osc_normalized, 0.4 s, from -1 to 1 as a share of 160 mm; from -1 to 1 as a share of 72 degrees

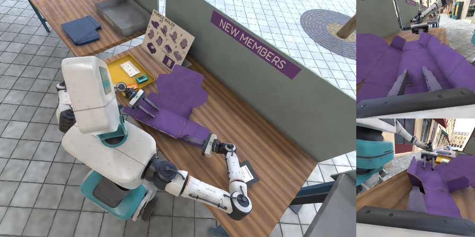R 341 -233 36, -5 93 -38, 100 6 0, 0. L 408 35 18, 2 -91 -42, -100 -2 0, 50. Base. Camera -86 -295 986, 48 16 -86, 47 -88 10

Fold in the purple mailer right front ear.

[-0.002, 0.392, 0.122, 0.002, 0.001, -0.001, 1.00, 0.000, 0.000, 0.000, 0.000, 0.000, 0.000, 0.21, 0.000, 0.000, 0.000]
